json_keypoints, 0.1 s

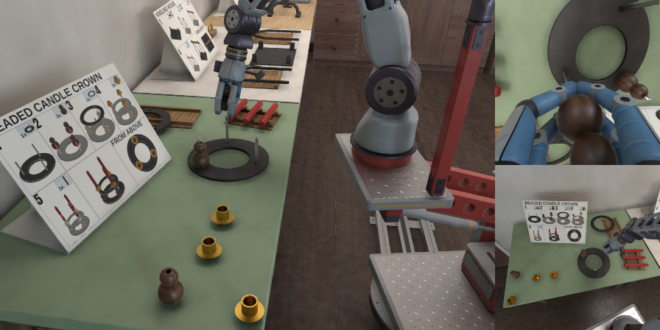R 725 -131 113, 21 18 -96, 21 95 23, 0, tips 19 -6 145, 18 4 144, -18 7 145, -18 -4 144. Base. Camera 723 1045 644, -4 -85 -52, -100 5 0
{"arm": {"points": [699.0, -152.9, 228.1, 722.7, -140.4, 110.7, 726.9, -121.4, 115.3], "thumb": [18.5, -6.5, 145.1], "index": [18.4, 4.3, 143.8], "middle": [-18.4, 7.1, 144.8], "ring": [-18.4, -3.8, 144.0]}, "base": [0.0, 0.0, 0.000]}

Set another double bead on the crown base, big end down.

{"arm": {"points": [696.1, -152.8, 211.9, 720.8, -140.3, 94.7, 724.9, -121.3, 99.3], "thumb": [18.5, 4.3, 140.0], "index": [18.4, -9.5, 136.9], "middle": [-18.4, -8.7, 137.4], "ring": [-18.4, 10.2, 136.8]}, "base": [-0.1, 0.2, 0.000]}
